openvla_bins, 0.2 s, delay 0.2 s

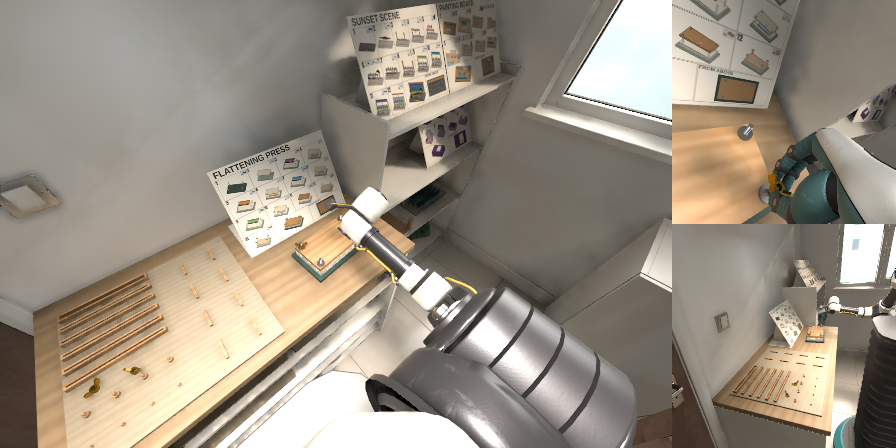R 81 4 852, 0 67 75, 9 -74 66, 6, tips 16 34 124, 24 56 125, 7 55 125, -10 43 55, -22 42 51. Base. Head -40 46. Camera 707, 0 -69 -72

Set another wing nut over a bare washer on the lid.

128 128 128 128 128 128 0 128 128 128 128 128 128 128 128 128 128 128 128 128 128 128 128 128 128 128 128
